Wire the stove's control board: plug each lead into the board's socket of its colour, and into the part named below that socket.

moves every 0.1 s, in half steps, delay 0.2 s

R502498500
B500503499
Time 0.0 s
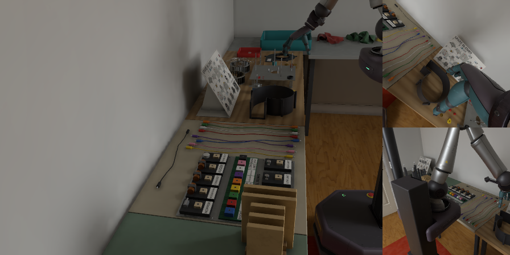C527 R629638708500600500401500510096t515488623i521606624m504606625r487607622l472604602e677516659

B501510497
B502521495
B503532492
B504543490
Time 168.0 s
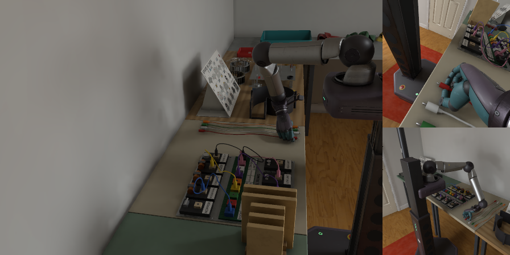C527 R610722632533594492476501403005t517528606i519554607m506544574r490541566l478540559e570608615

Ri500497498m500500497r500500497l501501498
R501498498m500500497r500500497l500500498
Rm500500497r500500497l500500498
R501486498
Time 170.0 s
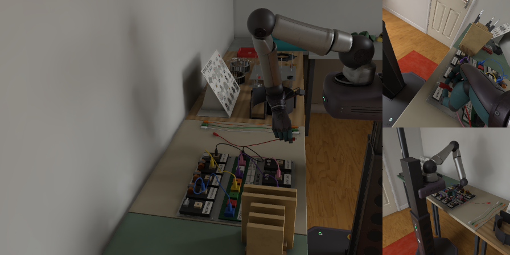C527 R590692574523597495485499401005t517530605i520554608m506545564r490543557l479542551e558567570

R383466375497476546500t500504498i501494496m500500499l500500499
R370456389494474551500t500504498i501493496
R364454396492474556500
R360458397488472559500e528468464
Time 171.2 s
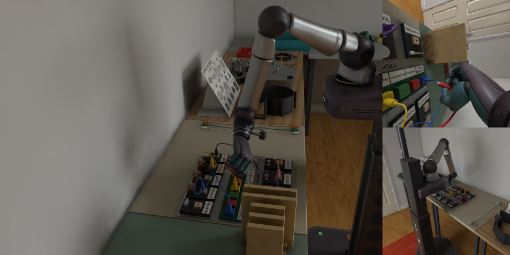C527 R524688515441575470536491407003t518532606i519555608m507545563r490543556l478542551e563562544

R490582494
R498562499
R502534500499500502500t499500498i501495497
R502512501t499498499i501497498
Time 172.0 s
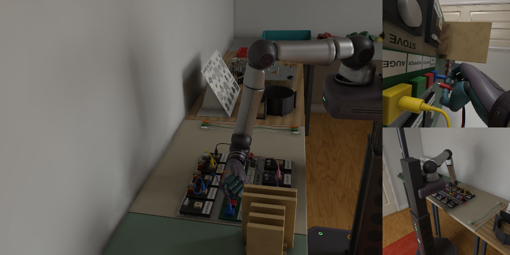C527 R518705511432561459545490411005t517529606i519554607m507545563r490543556l478542551e555588548

hold
R505502503
R509510504
R512518505
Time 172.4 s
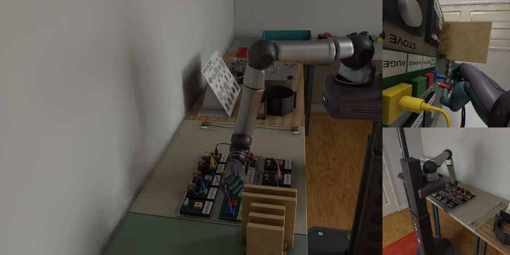C527 R518705511432561459545490411004t517530607i519555609m507545565r490543557l478541552e555588548

R511520503
R511516503
R511508503
R512502505
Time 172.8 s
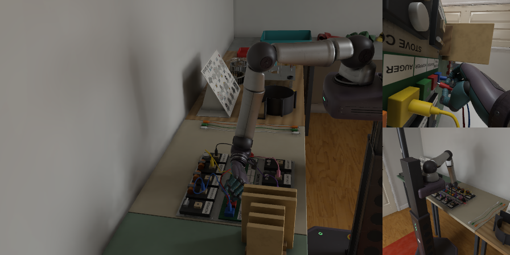C527 R520708512432561459544490411004t517530607i519555609m507545565r490543557l478541552e555590548

R516500506
R516500506t501502498i501495497
Rt501503498i501494497m500500499l501501499
Rt501504498i501493496r500500499
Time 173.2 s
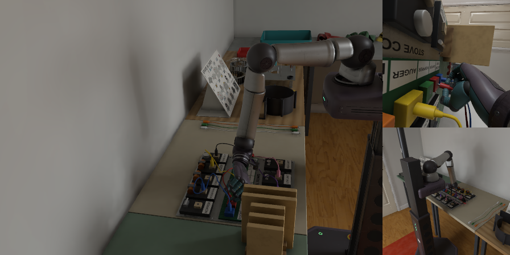C527 R521709512432561459544490411004t516530606i519555609m507545565r490543557l478541552e555591548

Rm500500498
Rt502505497i502491495l500500499
hold
Rt502510494i503486491m500500501
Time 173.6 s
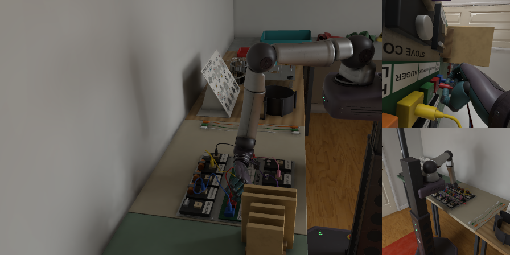C527 R522709513432561459544490411003t516532607i519555609m507545563r490543557l479542552e555591548

Rt503518488i505479483r500500501l500500501
Rt504523483i506474477
R504502499r499500500
R504506499t504523483m500500499l500500499
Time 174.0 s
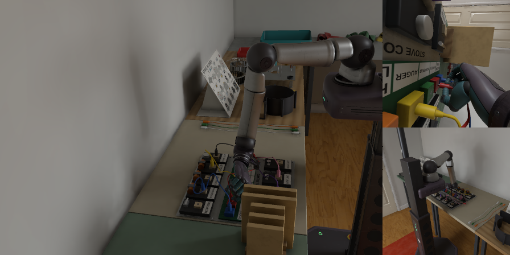C527 R522709513432561459544490411002t517533607i519555609m507545564r490543557l478542551e555591548

R506514499
R506520499
R506522500497500505500
R506522499499500502500
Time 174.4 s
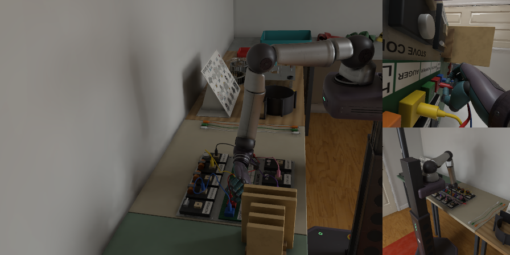C527 R522710513432561459545490411001t516534607i518556609m507545563r489543556l478542551e555592548

R504516499501500496500i507474478r500501499
R503514497506500490500t505525482i507471476
R503514497502500493500
R503512497500500500500
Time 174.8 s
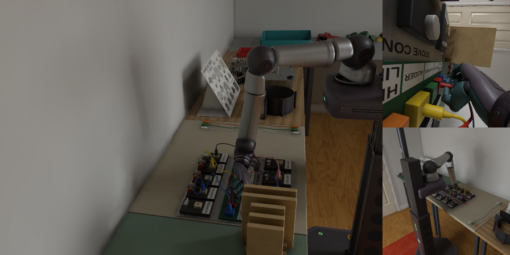C527 R522711513432560459545490411001t515535606i518557609m507545563r489543556l478542551e554594549

R503508497
R503504497
R503500497
hold
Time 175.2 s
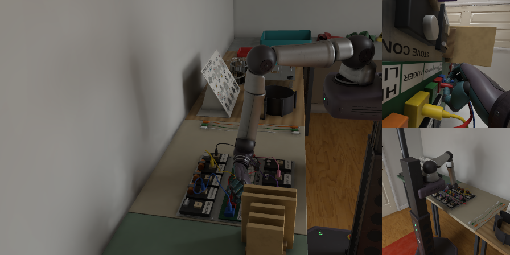C527 R522711513432561459544490411001t515535606i518557609m507545563r489543556l478542551e554593549

R503500497
hold
R503500497
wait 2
Rt506524482i507473478
Rt504516490i504483487m500499504r501498503l501500502
Rt502501497i500500496m500499509r501498507l502497504
R506502499t502493501i499510499m499500508r500498506l501499506
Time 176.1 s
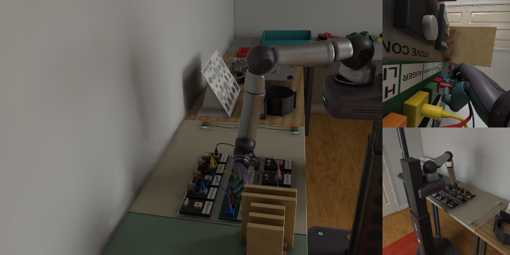C527 R522711513432561460544490411001t516535607i518556609m507545563r489543556l478542551e554593549

Rt502492501i499511499m499500508l500499504
Rt502491502i499511500m500499503r500500503l500500503
Rt500496500i499504500m500500502r500500504
Rt500500499i499500500m500500501r500500504l500500502
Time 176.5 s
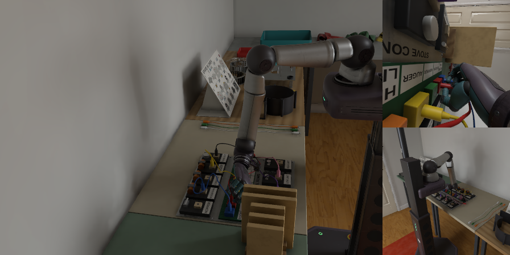C527 R523711513432561459545490411009t517529607i518564608m506544572r490541562l479540556e554593548

R503492503i500498500r500500505l500500502
R510474508501498498500r500499504
R518454512503498495500
R527436518505496488500
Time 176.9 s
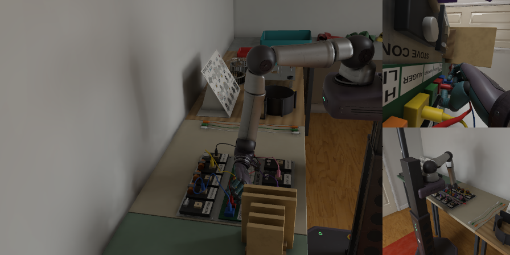C527 R523711513432561459544490411014t518526607i517568608m506543574r490541566l478540558e554593548

R534422527506496484500r500500499
R538410536509494479500r500500498e524398488
R543400549512494474500
R549392564513492472500r500500498
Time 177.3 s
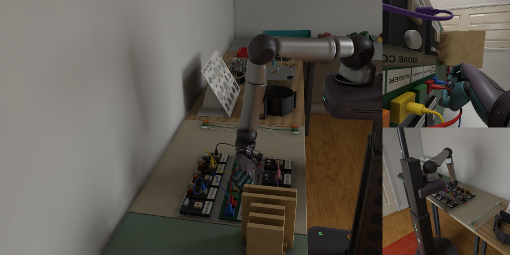C527 R527702515437566460546490412013t518527607i517567608m506543574r490540569l478539559e556582548

R551394586517492469500
R550406615518494466500
R544426639520494464500
R537452660524496463500e511470528
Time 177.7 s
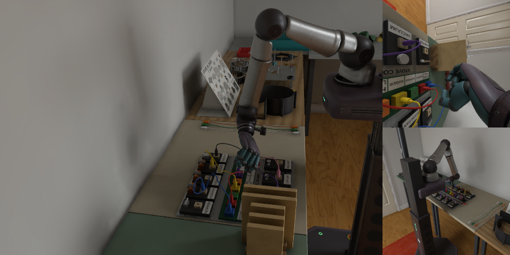C527 R535684526450578463548489413013t518527606i517567608m506543574r490540566l478539559e562562547

R529474668526496463500e496500526
R522492666527498462500
R519506654529498462500
R517518638530498463500
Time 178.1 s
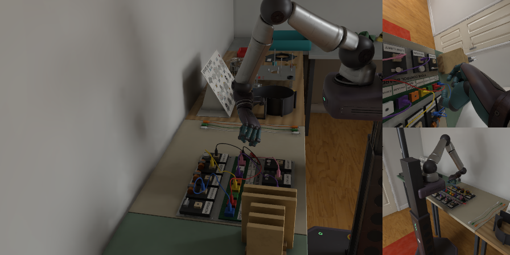C527 R542675552469591473548491413013t518527606i517567608m506543574r490540566l478539559e566553552

R513532616530500463500
R511548590528502466500
R508560562526502471500
R505562536521502476500
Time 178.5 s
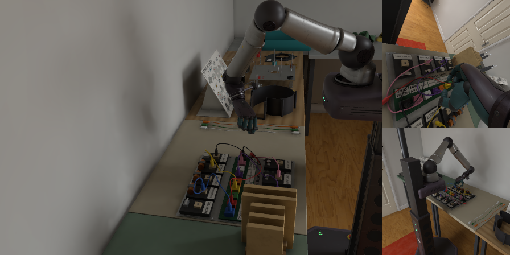C527 R546677577490599489547495412013t518527606i517567608m506543574r490540566l478539559e561560556

R504550517514502484500
R504530507508500492500
R503512503503500497500
hold
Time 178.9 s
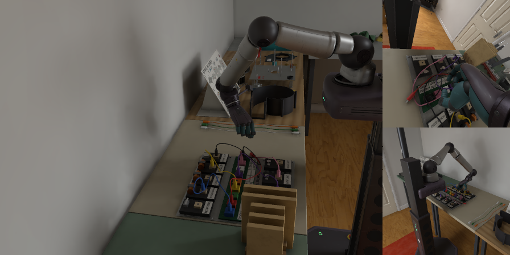C527 R547688586506600502545499411013t518527606i517567608m506543574r490540566l478539559e557573556

hold
R503478503502492500500
R508460506501482498500
R520448522503464495500
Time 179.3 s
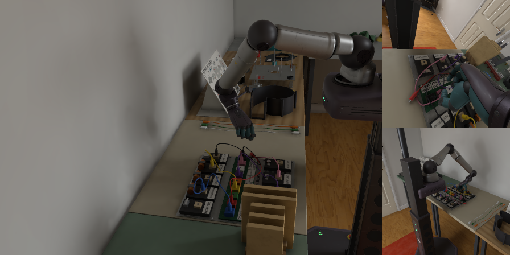C527 R547689586508600504545500411013t518527606i517567608m506543574r490540566l478539559e556574555

R533456539505450495500
R542490553506438492500
R548528558508430492500
R539570546508426492500
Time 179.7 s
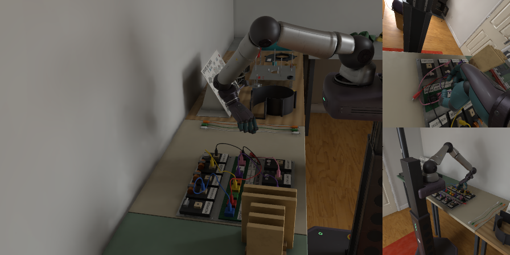C527 R550682589509599507560500420013t518527606i517567608m506543574r490540566l478539559e558570552

R526592530509424494500
R514598513509428496500
R510590506510432498500
R507576502510442499500
